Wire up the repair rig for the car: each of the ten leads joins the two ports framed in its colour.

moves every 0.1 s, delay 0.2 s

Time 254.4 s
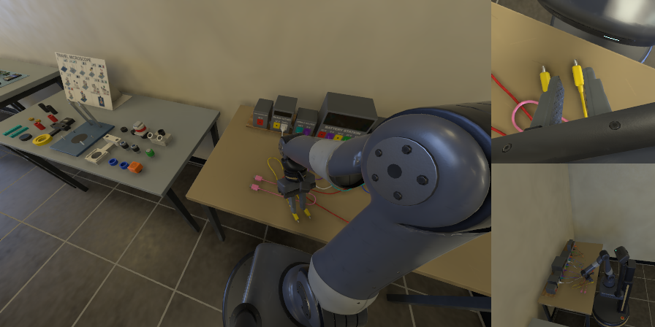C552 R545637304518587454407500464025e542529270

R500518498
R501516497500500500500
R501513498
R501508499
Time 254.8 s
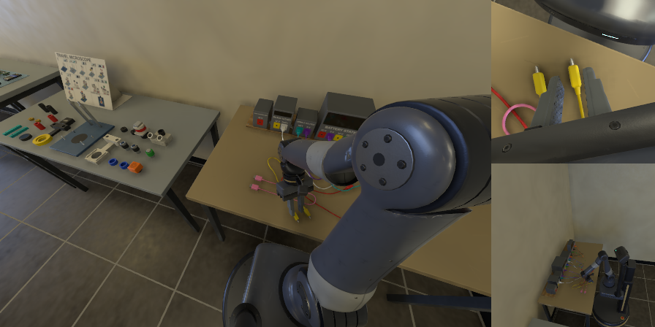C552 R544644303517586453406499465025e542531276

R501504500
R500502500
hold
hold
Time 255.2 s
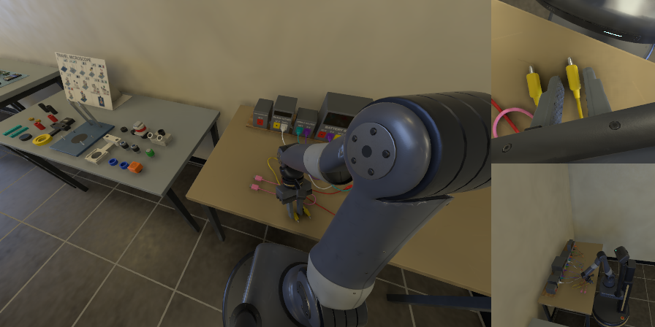C552 R545647303517586453406500465025e541532278

R501500499500500500475
hold
hold
hold
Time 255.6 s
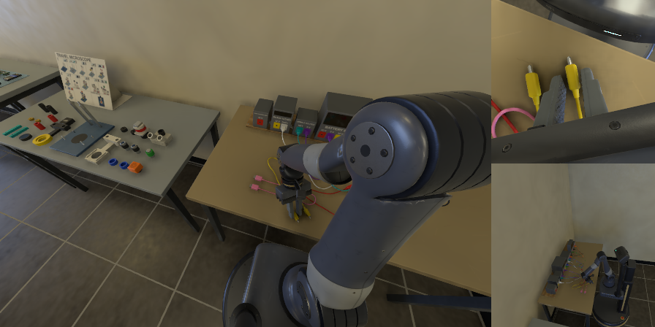C552 R545647303518586453406500465011e541532278

R500498499
R500493500
R501487500
R501480500
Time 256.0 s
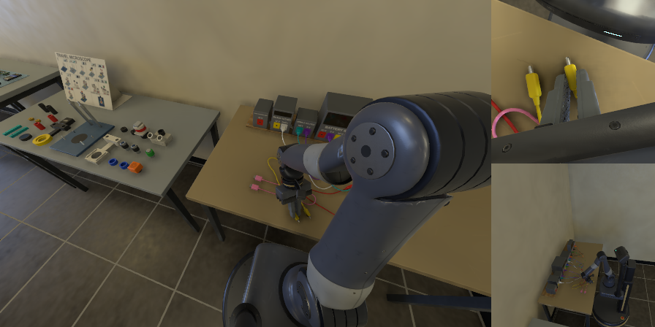C552 R544645303518586453406500465011e541531277

R501477499
R500485499
R500495499
hold
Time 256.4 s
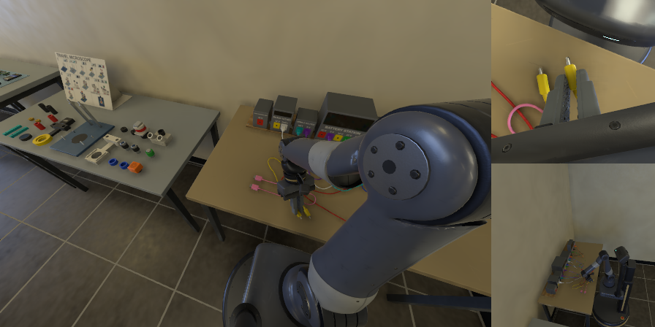C552 R544638303517587453406500465011e542529271

hold
R502492501
R504482502500499500500
R506469503500494500500
R508459504500488500500
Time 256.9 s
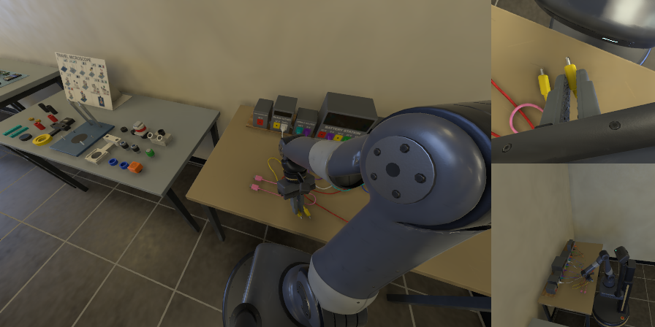C552 R545636303518586453406500465011e543529268

R512452507500480500500
R516448511500474500500
R519447515500470500500
R523450520499469499500
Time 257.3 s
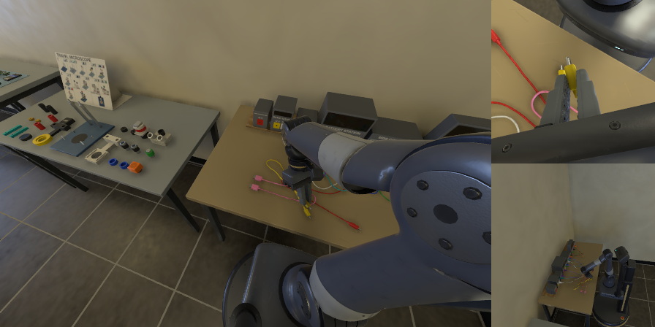C552 R549618306527587459417500444011e544527255

R527456526499469499500
R531462532499469500500
R534471537500469500500
R537480541500469499500
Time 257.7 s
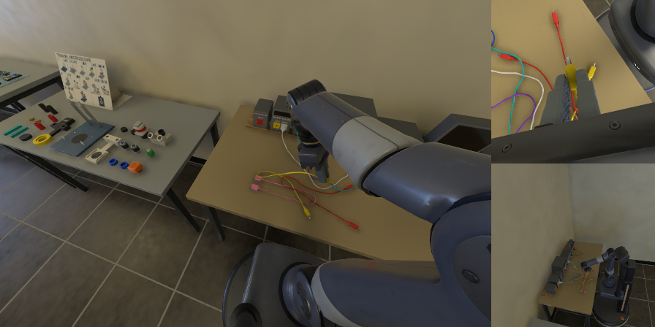C552 R561595317544587477455499411011e545526249

R539490544500468499500
R539498546500468500500
R538505545501469500500
R537511544501469500500
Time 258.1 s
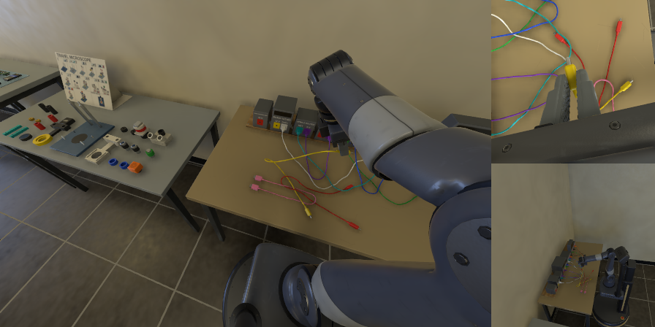C552 R575589333550587497495499400011e545526253

R536519541501468500500
R533527538501468500500
R526538528501469500500
R520547520500469500500
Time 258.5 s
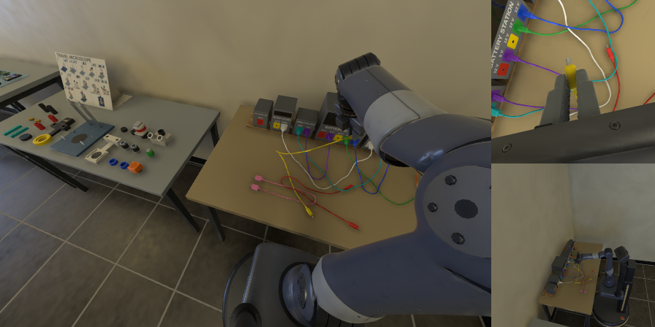C552 R591595352546587520541500409011e548527261

R516552516500469501500
R513553516501469501500
R512551523501470501500
R511545530501472500500
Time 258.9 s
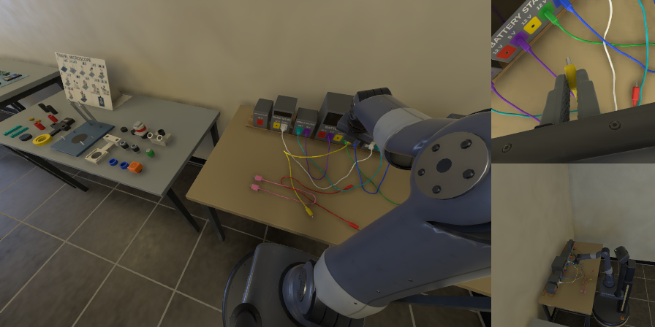C552 R600618362530587540581500441011e554529269

R511536536500480500500
R511526537500488500500
R508517530500494500500
R506509520
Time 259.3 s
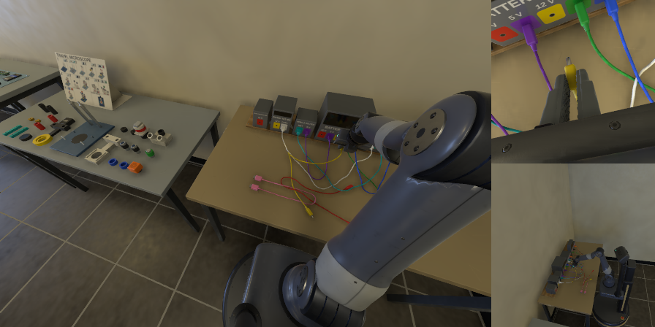C552 R605633377516587547595500469011e564537286

R503503510
hold
hold
hold
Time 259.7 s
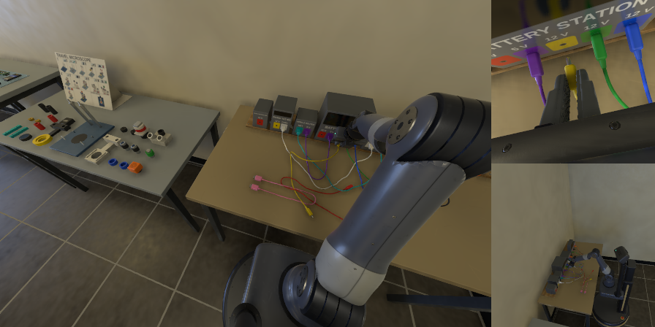C552 R607636383515587548595500470011e567540291

hold
hold
R499499499
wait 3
R501499503500501500500
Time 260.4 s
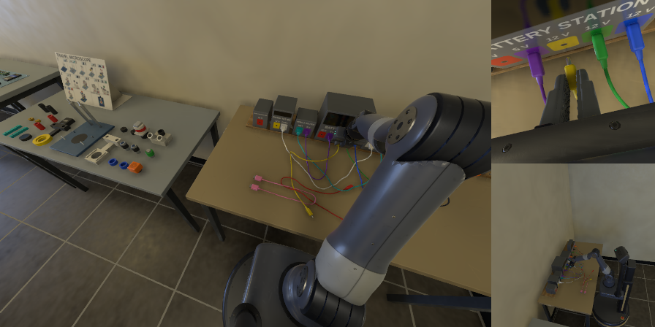C552 R607636383515586548595500470011e567540291

R502499507
R502500507501501500500
R502500505
R502499504
R502499505
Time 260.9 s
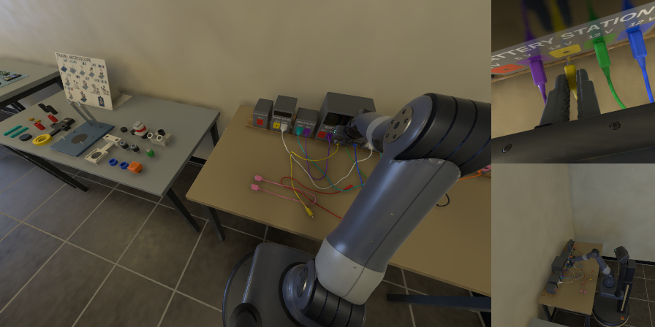C552 R608636386516586548595500469011e567542293

R502499507
R503499509
R504500510501500500500
R504500509502500499500
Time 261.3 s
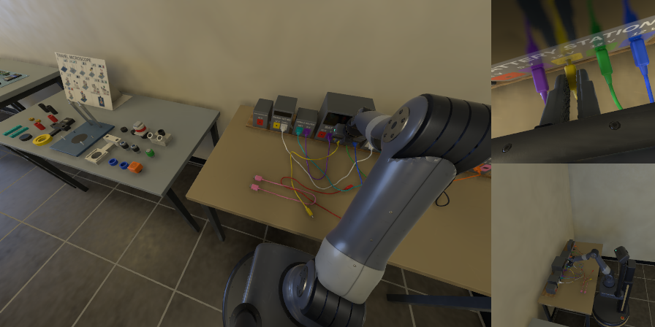C552 R608636388516587548595500469011e568543295

hold
R503500507
R502500504501500500500
R501500501
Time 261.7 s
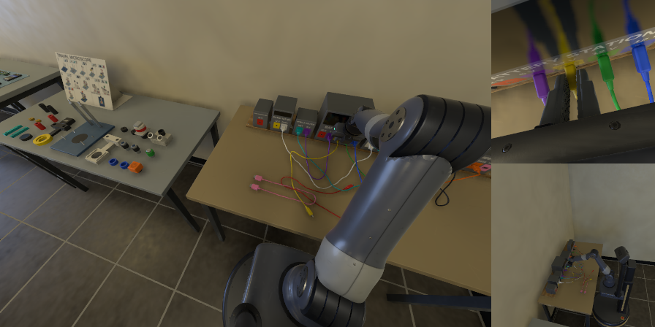C552 R609636389516587548595500469011e568543296

R500500499
R500500498
hold
R500500498
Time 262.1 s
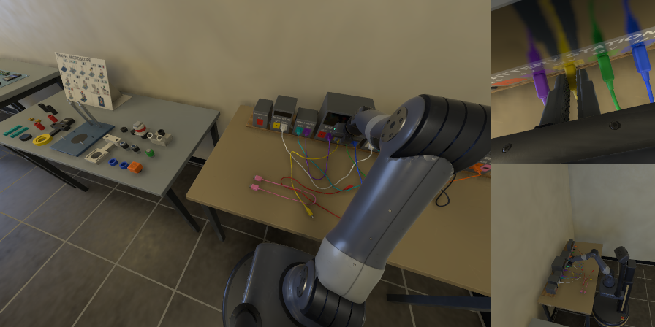C552 R608636388516586549595500469011e568543294

hold
hold
R500500498499500500510
R500500498499500500509
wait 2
